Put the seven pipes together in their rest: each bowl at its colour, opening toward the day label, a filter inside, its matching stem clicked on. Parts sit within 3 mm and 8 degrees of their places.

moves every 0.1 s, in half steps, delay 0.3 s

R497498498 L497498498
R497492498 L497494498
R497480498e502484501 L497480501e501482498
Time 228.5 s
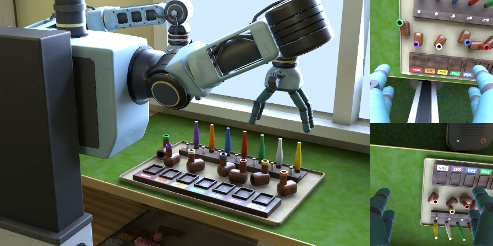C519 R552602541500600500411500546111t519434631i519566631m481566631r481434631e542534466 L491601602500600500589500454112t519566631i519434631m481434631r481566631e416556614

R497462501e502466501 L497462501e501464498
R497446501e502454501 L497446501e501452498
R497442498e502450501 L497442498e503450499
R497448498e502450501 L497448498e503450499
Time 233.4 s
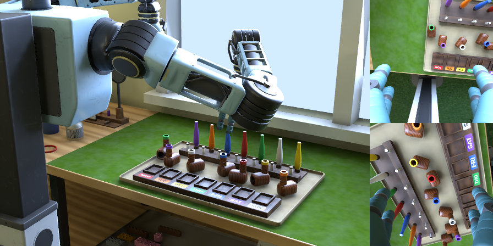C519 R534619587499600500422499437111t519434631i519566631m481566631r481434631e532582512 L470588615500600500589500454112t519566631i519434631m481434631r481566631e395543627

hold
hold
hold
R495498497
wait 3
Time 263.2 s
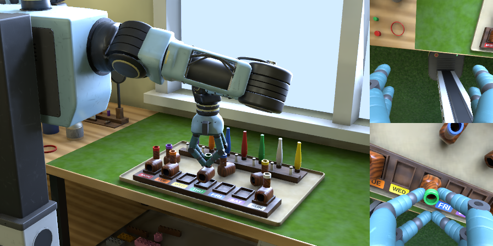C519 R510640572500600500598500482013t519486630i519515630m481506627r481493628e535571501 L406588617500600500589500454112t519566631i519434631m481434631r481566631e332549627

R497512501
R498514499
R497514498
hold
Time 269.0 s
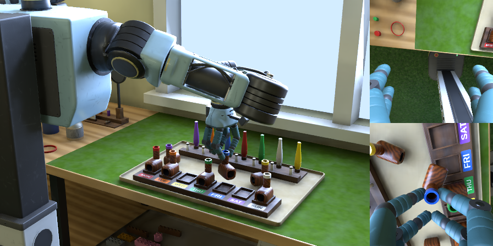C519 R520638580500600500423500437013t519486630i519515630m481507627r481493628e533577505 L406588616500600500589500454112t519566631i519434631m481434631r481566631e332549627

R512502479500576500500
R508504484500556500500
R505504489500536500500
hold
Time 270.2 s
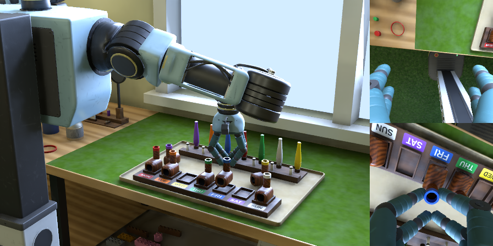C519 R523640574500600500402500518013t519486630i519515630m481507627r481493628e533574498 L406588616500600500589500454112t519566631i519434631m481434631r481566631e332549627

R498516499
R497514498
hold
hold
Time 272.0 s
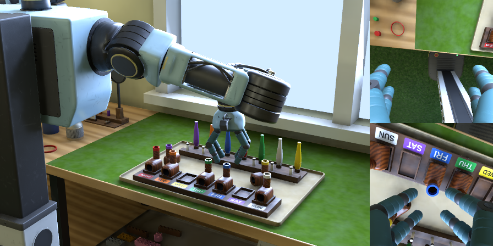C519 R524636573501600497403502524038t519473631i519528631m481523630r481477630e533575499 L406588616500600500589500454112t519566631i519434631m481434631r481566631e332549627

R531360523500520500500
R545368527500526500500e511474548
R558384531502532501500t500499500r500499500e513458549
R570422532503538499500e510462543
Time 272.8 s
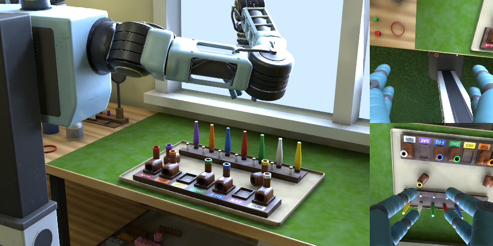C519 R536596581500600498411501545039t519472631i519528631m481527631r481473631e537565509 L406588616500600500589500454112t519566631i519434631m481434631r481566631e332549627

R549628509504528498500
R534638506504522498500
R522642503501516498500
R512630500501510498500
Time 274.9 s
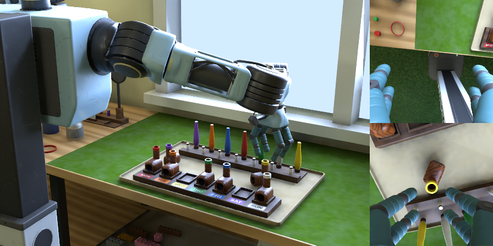C519 R554641586500600500432500573039t519472631i519528631m481527631r481473631e534575513 L406588616500600500589500454112t519566631i519434631m481434631r481566631e332549627

R498514499t500509496i500487495m500488495r500512495
R498506499
Rt500508498r500506498
Rt500507498m500497499
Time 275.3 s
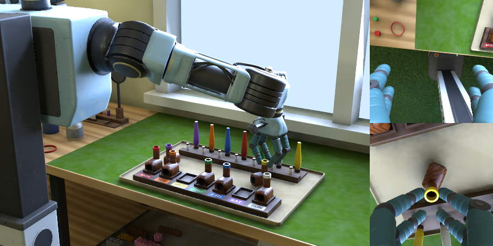C519 R554647586500600500430500571016t519484630i519516631m481514630r481485630e534577514 L406588616500600500589500454112t519566631i519434631m481434631r481566631e332549627

hold
hold
R497482498
R492464497500498500500
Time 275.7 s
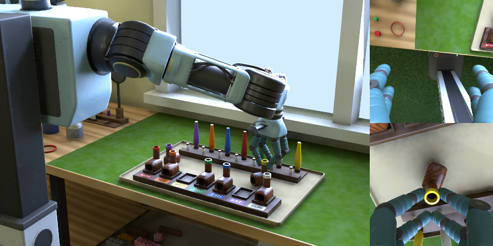C519 R553648586500600500430500571013t519486630i519515630m481506627r481493627e534577514 L406588616500600500589500454112t519566631i519434631m481434631r481566631e332549627

R471434500500490500500
R443416506500482500500
R407418521500470500500
R379434538500462500500
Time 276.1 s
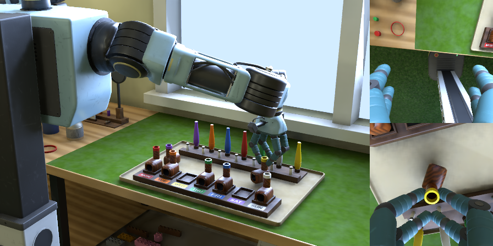C519 R553646586500600500430500571013t519486630i519515631m481506628r481493628e534576513 L406588616500600500589500454112t519566631i519434631m481434631r481566631e332549627

R360460549500458500500
R351484552500456500500
R347508536499454502500
R351524515499454502500
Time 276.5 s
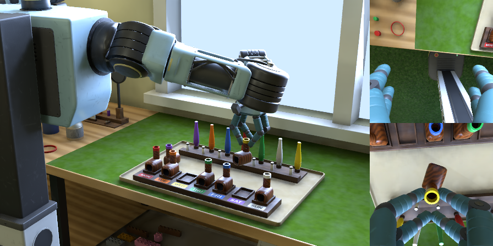C519 R537632590500600501418500557013t519486630i519515631m481506628r481493628e535573513 L406588616500600500589500454112t519566631i519434631m481434631r481566631e332549627

R370534484499458502500
R394540461500464500500
R430538457500476500500
R461530465501486503500
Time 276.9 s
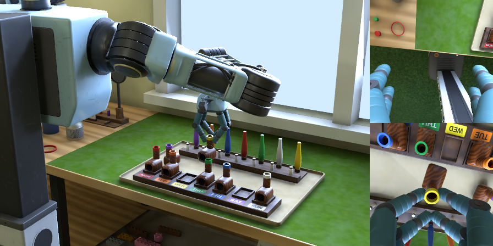C519 R514633596501600500407501536013t519486630i519515631m481506628r481493628e532579522 L406588617500600500589500454112t519566631i519434631m481434631r481566631e332549627

R483518479501494503500
hold
hold
hold
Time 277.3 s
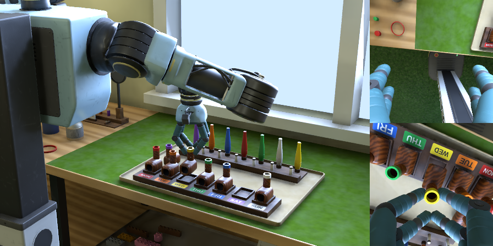C519 R499639590501600500402501519013t519486630i519515631m481506628r481493628e531582521 L405588616500600500589500454112t519566631i519434631m481434631r481566631e332549627

hold
R502502497494508501500
R505508496490516501500
R504512498
R502514497496508499500
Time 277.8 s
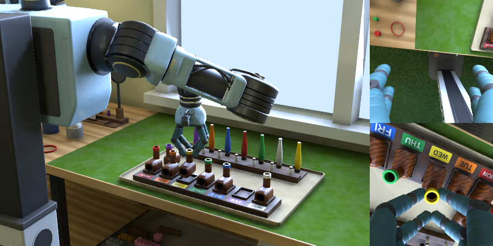C519 R499640589500600500402500519013t519486630i519515631m481506628r481493628e531582520 L406588616500600500589500454112t519566631i519434631m481434631r481566631e332549627

R499516497
R499514497
hold
R498504499
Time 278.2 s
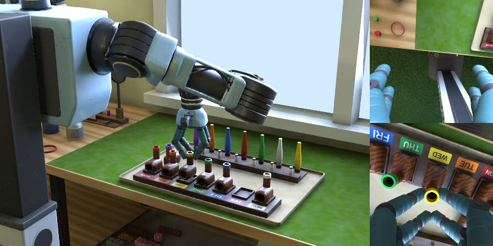C519 R499642589499600496403501525013t519486630i519515631m481506628r481493628e530583521 L406588617500600500589500454112t519566631i519434631m481434631r481566631e332549627

hold
hold
hold
R498498499t500503499i500494498m500499500r500501500
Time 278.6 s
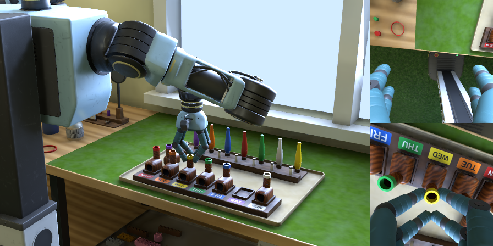C519 R499644589500600496403501526013t519486630i519515631m481506628r481493628e530584521 L406588616500600500589500454112t519566631i519434631m481434631r481566631e332549627

Rt500501500i500501500m500501500r500501500
R499496497t500498500i500502500m500502500r500498500
R500494500t500496500i500504500m500504500r500496500
R501486506t500489500i500510500m500513501r500487501
R503478517t500488500i500511500m500516502r500484502
R506474552t500491500i500508500m500515502r500485502
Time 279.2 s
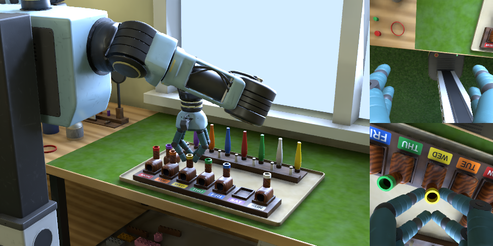C519 R499644589500600496403501526017t519485630i519518631m481508628r481492628e530584521 L406588617500600500589500454112t519566631i519434631m481434631r481566631e332549627

R507474591503498499500m500510502r500490502
R489480622503496499500i500501500
R464488632506494499500t500500501m500503501r500497501
R433498609506494499500
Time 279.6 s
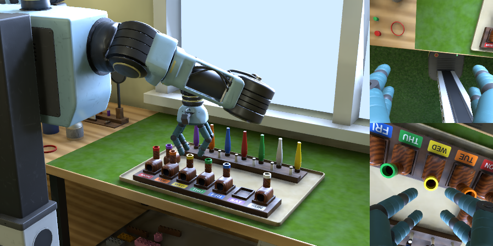C519 R500640594499600496403501525038t519473630i519527631m481523630r481477630e530584524 L406588616500600500589500454112t519566631i519434631m481434631r481566631e332549627

R413504577508494498500m500502500
R420508538
R441510514
R468508501503498499500
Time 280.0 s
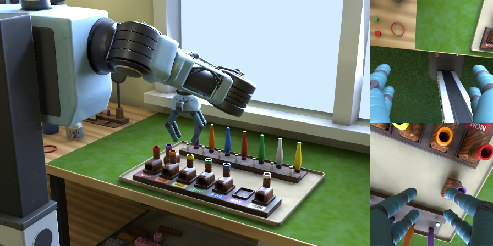C519 R495639614499600497403500523039t519472631i519528631m481526631r481473631e522585543 L406588617500600500589500454112t519566631i519434631m481434631r481566631e332549627

R487504498
hold
hold
hold
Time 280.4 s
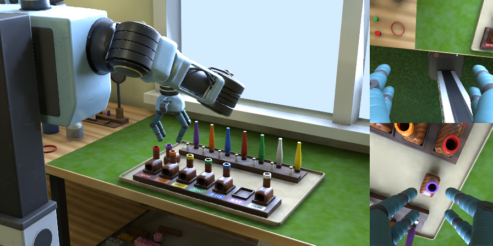C519 R484640619500600500402500521039t519473631i519528631m481528631r481473631e516587549 L405588616500600500589500454112t519566631i519434631m481434631r481566631e332549627

hold
hold
R502500497
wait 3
R499512497500496500500t500507499i500494500m500495500r500506500
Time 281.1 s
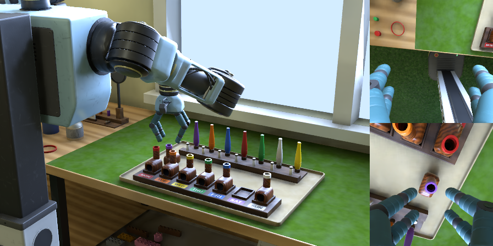C519 R484641619500600500402500520039t519473631i519528631m481528631r481473631e516587549 L405588617500600500589500454112t519566631i519434631m481434631r481566631e331549627

R498526496500494500500t500513499i500488500m500489500r500512500
R498536496t500513500m500489500
R498534496t500505500i500493500m500489500r500505500
R499524497t500503500i500495500m500496500r500505500
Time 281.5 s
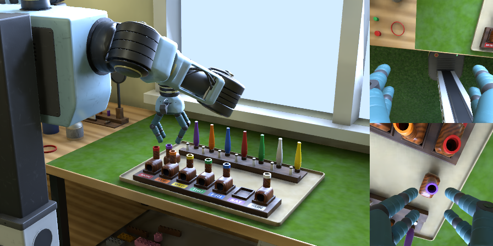C519 R484642619500600500402500519033t519476631i519525631m481526631r481475631e516588549 L405588617500600500589500454112t519566631i519434631m481434631r481566631e331549627

R499514497t500501500i500499500r500501500
R501506498t500505498i500495498m500497498r500505498
Rt500508497i500490496m500492496r500509496
Rt500508497i500488495m500490496r500511496
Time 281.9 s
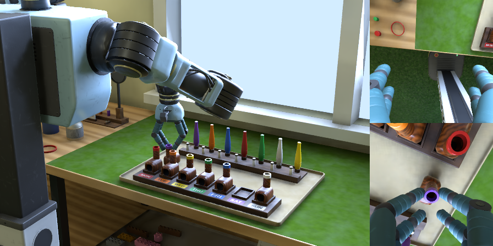C519 R483647618500600500402500518017t519484631i519517631m481515631r481484631e515589549 L405588617500600500589500454112t519566631i519434631m481434631r481566631e331549627

hold
Rt500507498
R499496497i500489496
R499484497
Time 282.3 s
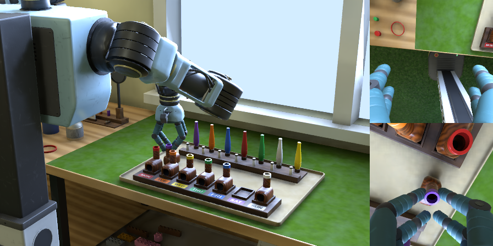C519 R484648618500600500402500518013t519486630i519516630m481508628r481493628e515590549 L405588617500600500589500454112t519566631i519434631m481434631r481566631e331549627

R502468494500496500500
R508450488500480500500
R514438478500460500500
R526432464500438500500
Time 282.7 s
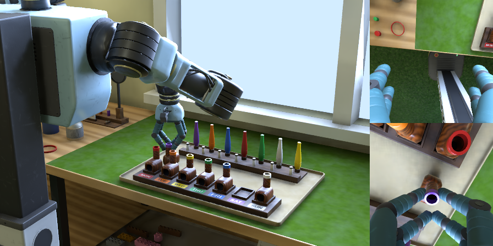C519 R483647618500600500402500518013t519487631i519515630m481508627r481494628e515589549 L405588617500600500589500454112t519566631i519434631m481434631r481566631e331549627

R536434452500422500500
R543442442500412500500
R549450436499408502500
R553458430497408501500
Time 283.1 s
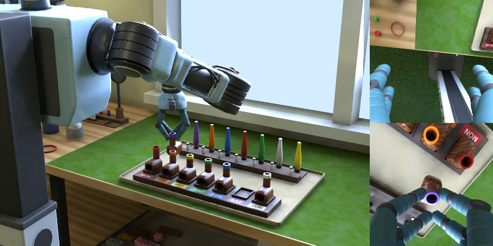C519 R486638615500600500400500498013t519487631i519515630m481508627r481494628e520585546 L405588617500600500589500454112t519566631i519434631m481434631r481566631e331549627

R557462428498408499500
R559466424498408499500
R561470423498408499500
R563474419498408499500
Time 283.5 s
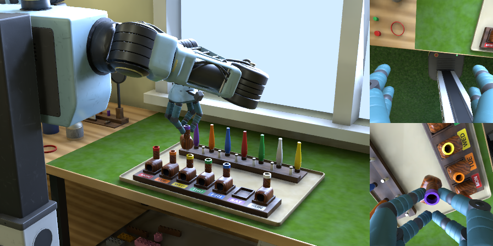C519 R494628605500600501415500447013t519487631i519515630m481508627r481494628e528579536 L405588617500600500589500454112t519566631i519434631m481434631r481566631e331549627

R564478418498408499500
R564482418497408501500
R563486419497406501500
R563490422498406499500
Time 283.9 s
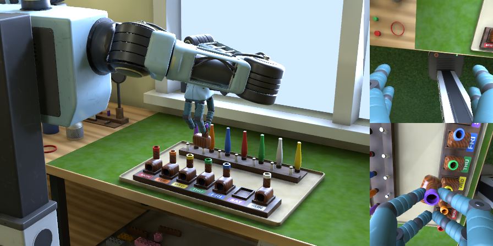C519 R506623590500600501462501407012t519487631i519515630m481508627r481494628e535572521 L406588616500600500589500454112t519566631i519434631m481434631r481566631e331549627

R563492422500404500500
R559498424500404500500
R557504428498402499500
R554514433498402499500
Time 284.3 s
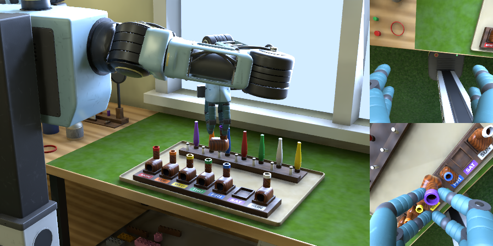C519 R517620577500600501518500402012t519487631i519515630m481508627r481494628e537564504 L406588616500600500589500454112t519566631i519434631m481434631r481566631e331549627

R549524436498400499500
R541540445500402500500
R532554454500406500500
R522568467500424500500
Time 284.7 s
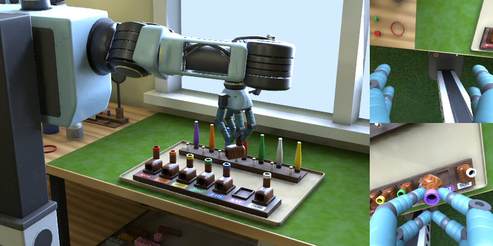C519 R527621566500600500564500423012t519487631i519515630m481508627r481494628e534556490 L406588616500600500589500454112t519566631i519434631m481434631r481566631e332549627

R513574477500444500500
R506564487501468498500
R500548493
R498526496
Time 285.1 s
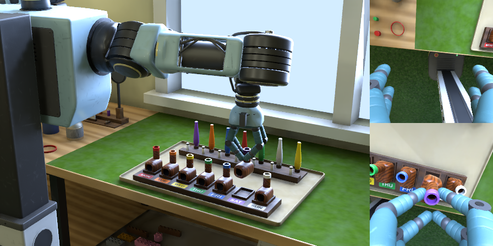C519 R533630557499600500595500468012t519487631i519515630m481508627r481494628e532553484 L406588616500600500589500454112t519566631i519434631m481434631r481566631e332549627

hold
hold
R497498501500500500500
hold
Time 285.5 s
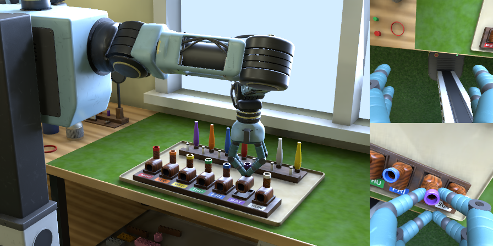C519 R534640556500600500598500482012t519487631i519515630m481508627r481494628e532555485 L406588616500600500589500454112t519566631i519434631m481434631r481566631e332549627

hold
R499500502493498503500
R499504504489496505500
R499510504
R499514502
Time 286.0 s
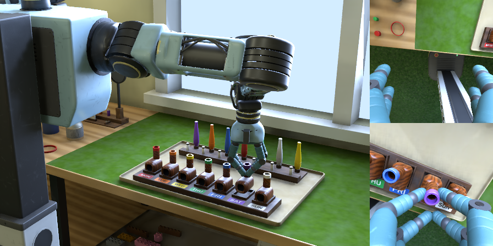C519 R534640556500600500598500482012t519487631i519515630m481508627r481494628e532555485 L406588616500600500589500454112t519566631i519434631m481434631r481566631e332549627

R497514498497500501500
R497512498
R497508498
hold
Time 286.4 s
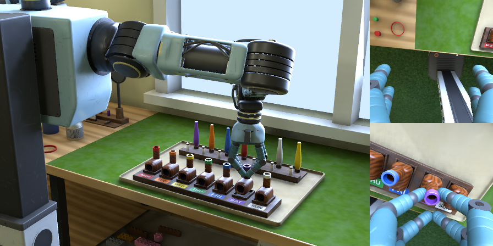C519 R534642557498600495599502484012t519487631i519515630m481508627r481494628e533558488 L406588617500600500589500454112t519566631i519434631m481434631r481566631e332549627

hold
hold
hold
hold
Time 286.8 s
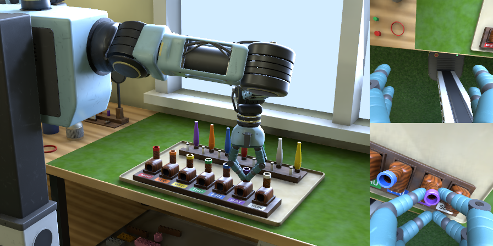C519 R534644556497600495599502484012t519487631i519515630m481508627r481494628e534559489 L406588616500600500589500454112t519566631i519434631m481434631r481566631e332549627

R497498501
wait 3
Rt500505498i500492497r500502499
R497496498t500502499i500497499m500499500r500501500
Rt500499500i500501500m500501500r500499500
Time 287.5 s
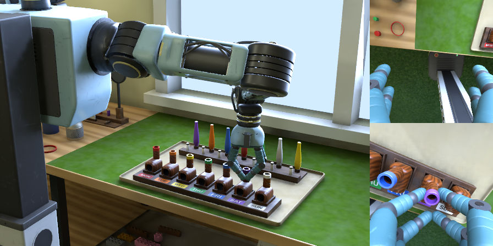C519 R534644557497600495599502484012t519487631i519515630m481508627r481494628e534559489 L406588616500600500589500454112t519566631i519434631m481434631r481566631e332549627

R498494499t500497500i500503500m500503500r500497500
R500484500t500495500i500505500m500505500r500495500
R501470503t500489500i500511500m500512502r500486502
R510450514500504500500t500491500i500508500m500513503r500486503
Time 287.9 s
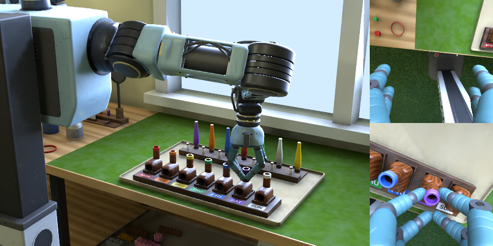C519 R534643557497600495599502484015t519485631i519517631m481508628r481493628e534559489 L406588616500600500589500454112t519566631i519434631m481434631r481566631e332549627

R525436528501510498500t500494500i500504500m500511502r500488502
R550442547501518498500m500507502r500492502
R570462561502526497500m500504501
R587496567504532498500e514532562
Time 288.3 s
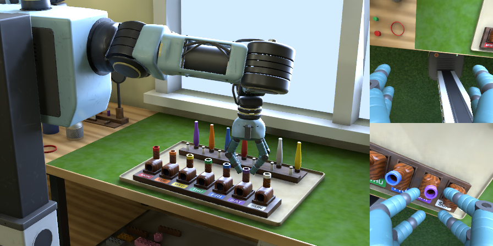C519 R535637558497600495598502482034t519475631i519525631m481519630r481481630e533558488 L406588616500600500589500454112t519566631i519434631m481434631r481566631e332549627

R595526567505534496500
R593552566506534494500m500501500r500499500
R586564562504532493500
R574564558504526493500
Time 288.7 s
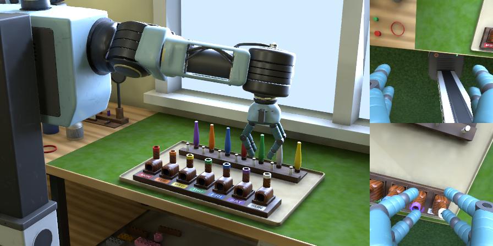C519 R547632569497600497594501467034t519475631i519525631m481524631r481476631e535561495 L406588616500600500589500454112t519566631i519434631m481434631r481566631e332549627

R560556551503522495500
R541542539502514497500
R526528526502508497500
R513514513502504497500
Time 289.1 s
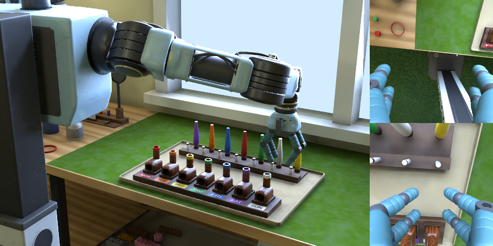C519 R562643580499600499587501450034t519475631i519525631m481525631r481475631e536569509 L406588616500600500589500454112t519566631i519434631m481434631r481566631e331548627

hold
hold
hold
hold
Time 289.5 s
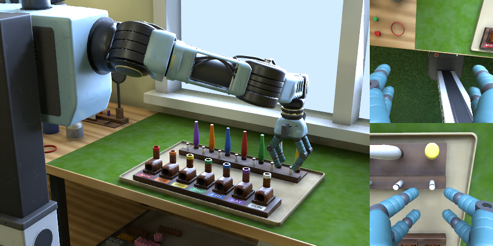C519 R567648585499600500584501446034t519475631i519525631m481525631r481475631e535573518 L406588616500600500589500454112t519566631i519434631m481434631r481566631e331548627

R498504499t500504500i500496500m500496500r500505500
R500510500
R498514499t500504500i500496500m500496500r500505500
R498514499t500504500i500496500m500496500r500505500
R498514499t500504500i500496500m500496500r500505500
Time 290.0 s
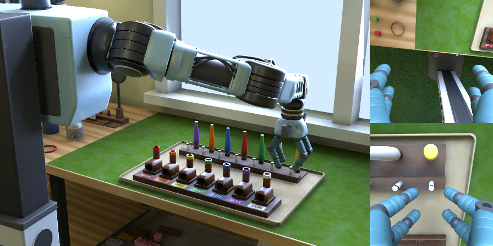C519 R567648585500600500584500446033t519475631i519525631m481524631r481476631e535573518 L406588616500600500589500454112t519566631i519434631m481434631r481566631e331548627

R498512499t500504500i500496500m500496500r500505500
R498510499t500504500i500496500m500496500r500505500
R498508499t500504500i500496500m500496500r500505500
Rt500504500i500496500m500496500r500505500
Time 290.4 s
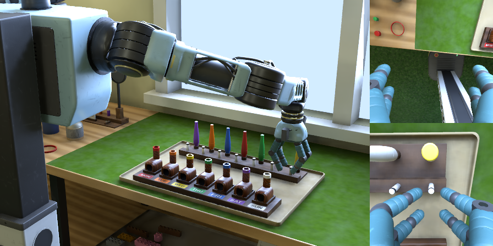C519 R567651585500600500584500446023t519481631i519520631m481519631r481482631e534574518 L406588616500600500589500454112t519566631i519434631m481434631r481566631e331548627

Rt500504500i500496500m500496500r500505500
Rt500504500i500496500m500496500
Rt500504500i500496500m500496500r500502500
Ri500499500m500501500
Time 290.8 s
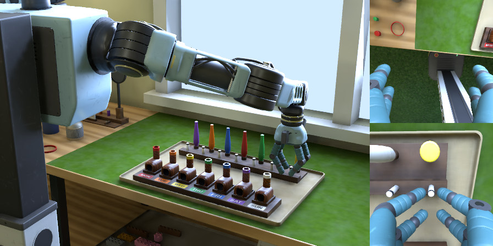C519 R567652585500600500584500446015t519485631i519516631m481515631r481487631e534575519 L406588616500600500589500454112t519566631i519434631m481434631r481566631e331548627

Rt500502499i500496499m500496499r500505498
Rt500503499i500494498m500495498r500507498
Ri500493498m500493498r500507498
Rt500503499
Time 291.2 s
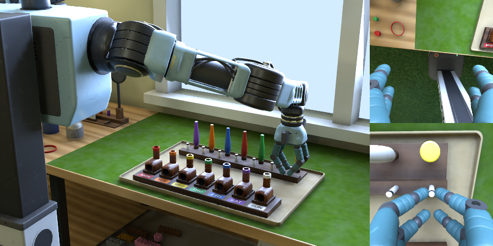C519 R567653585500600500584500446007t519489631i519512631m481511631r481491631e534575519 L406588616500600500589500454112t519566631i519434631m481434631r481566631e331548627

Rt500504499
Rr500504498
hold
hold
